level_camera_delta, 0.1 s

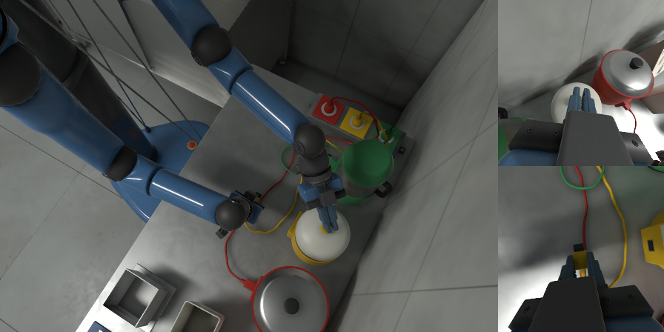R -27 1120 278, 22 91 36, 85 0 -53, 24. L 163 925 172, 27 64 -72, -94 0 -35, 7. Base. Camera 1174, -3 94 33, 100 4 0

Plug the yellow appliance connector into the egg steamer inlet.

R511500502500527500485 L500500500500500500502 B500500500
